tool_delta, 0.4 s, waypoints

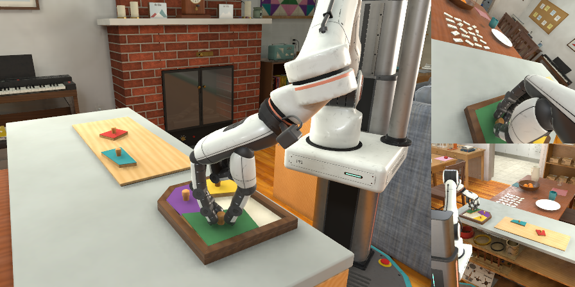R 7 320 529, -3 100 7, -92 -6 38, 6, tips 21 50 177, 34 77 178, 9 77 178, -14 61 80, -31 59 73. Camera 369, 0 34 94, 100 1 0

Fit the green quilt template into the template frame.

R498501504505507500494t500509498i500499499m500494497r500500499l500500500
